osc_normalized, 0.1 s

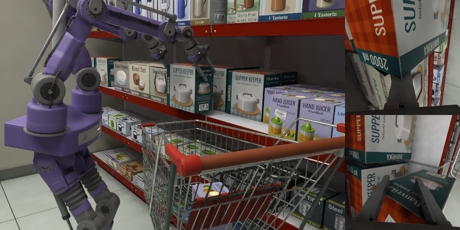R 540 266 1038, 46 40 -79, -54 -58 -61, 52. L 321 422 1040, 40 47 -78, -56 -55 -62, 0. Camera 651 -1306 1199, -18 96 -22, 98 18 0

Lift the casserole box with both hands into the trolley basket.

[-0.068, -0.091, 0.010, 0.007, -0.012, -0.009, -0.30, -0.068, -0.094, 0.012, -0.017, 0.010, 0.000, 1.00]
